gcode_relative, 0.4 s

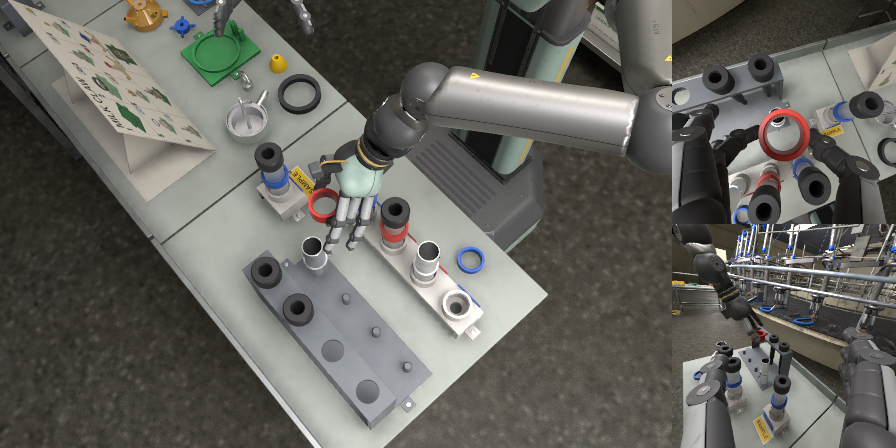R 499 -151 399, 62 78 -7, 77 -60 21, 126, tips 0 -75 145, 23 74 147, 0 74 147, -23 74 147. L 607 129 280, 49 -21 -84, -39 -92 1, 47, tips 0 33 144, 23 -79 145, 0 -31 146, -23 -77 145. Base. Camera 833 502 1256, -20 -32 -93, -76 65 -6

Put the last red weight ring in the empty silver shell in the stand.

T1 G91 G1 X0.0 Y0.3 Z0.1
T2 G91 G1 X-47.0 Y81.1 Z-19.1 A0.1 B-0.1 C6.1 S32.0
